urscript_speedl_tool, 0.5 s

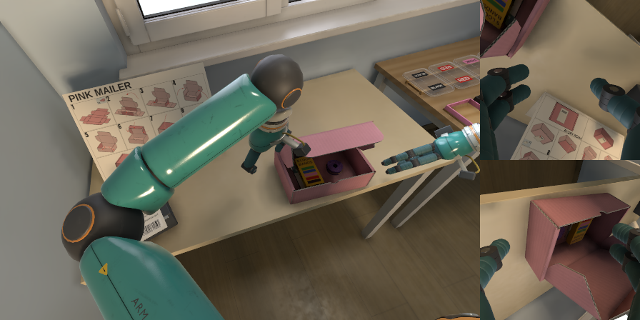R 373 537 383, -69 71 12, -68 -58 -46, 105, tips 0 -61 145, 12 60 147, -12 61 147. L 21 427 345, -6 97 23, -67 13 -73, 62, tips 0 40 145, 12 -39 146, -12 -39 146. Base. Camera 657, -6 78 62, 100 8 0

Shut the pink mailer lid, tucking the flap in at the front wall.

speedl(in_tool([0.018, -0.036, 0.016, -0.70, 0.39, 1.31]), a=5) # right
rq_move(43) # right
set_thumb([0.000, 0.000, 0.000]) # right
set_index([0.000, 0.000, 0.000]) # right
set_middle([0.000, 0.000, 0.000]) # right
speedl(in_tool([0.061, -0.196, -0.052, -0.05, 0.08, -1.24]), a=5) # left
rq_move(130) # left
set_thumb([0.000, 0.000, 0.000]) # left
set_index([0.000, 0.000, 0.000]) # left
set_middle([0.000, 0.000, 0.000]) # left
set_base([0.000, 0.000, 0.000])
